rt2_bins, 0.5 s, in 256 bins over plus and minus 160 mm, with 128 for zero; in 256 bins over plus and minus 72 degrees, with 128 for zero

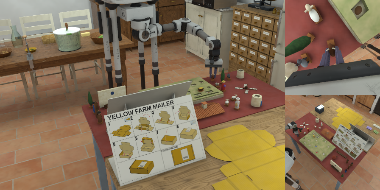R 578 376 35, 0 -1 -100, -52 -85 0, 17. Base. Camera 2059 -751 847, -82 33 -46, 40 92 -5

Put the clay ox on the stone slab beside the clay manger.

0 128 128 136 128 128 128 255 128 128 128
